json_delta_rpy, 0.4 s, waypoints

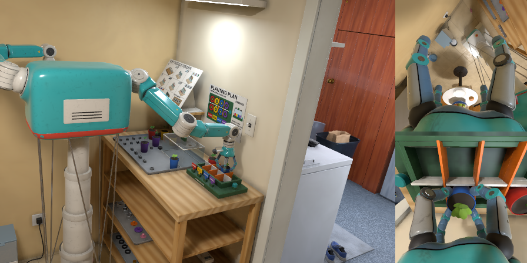R -222 -719 89, -1 -1 -100, 73 -69 0, 47, tips 0 -30 123, 30 0 123, 0 31 123, -31 0 123. L 415 51 365, 0 0 -100, 0 -100 0, 126, tips 0 73 123, 73 0 123, 0 -73 123, -73 0 123. Base. Camera -1573 418 872, 78 -54 -32, -53 -84 12

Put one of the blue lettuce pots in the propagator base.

{"right": {"position": {"x": -0.1, "y": 0.2, "z": -1.2}, "grip": 0.44, "thumb": {"thumb_x": 0.0, "thumb_y": -4.7, "thumb_z": 0.0}, "index": {"index_x": 4.5, "index_y": 0.0, "index_z": 0.0}, "middle": {"middle_x": 0.0, "middle_y": 4.6, "middle_z": 0.0}, "ring": {"ring_x": -4.9, "ring_y": 0.0, "ring_z": 0.2}}, "left": {"position": {"x": 0.0, "y": -0.2, "z": 0.0}, "rotation": {"roll": 0.0, "pitch": 0.1, "yaw": 0.0}}, "base": {"forward": 0.0, "left": -0.1, "turn_left": 0.0}}
